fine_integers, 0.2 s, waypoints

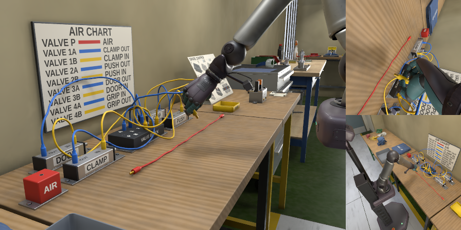R 542 50 127, 56 -37 -74, 24 93 -28, 2, tips 19 34 106, 18 57 108, 7 45 63, -10 43 56, -22 42 51. Base. Camera 126 967 366, 45 -86 -24, -89 -46 -2
54166,4984,12734,1892,24555,-4580,242,1860,3392,10609,1833,5725,10811,660,4543,6251,-997,4298,5587,-2173,4166,5069,0,0,0

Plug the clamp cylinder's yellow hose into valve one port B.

56213,7763,13146,3505,22896,-4482,48,1998,4926,9726,2211,4193,9806,661,4502,6290,-990,4257,5595,-2130,4146,5080,-7,-6,-1
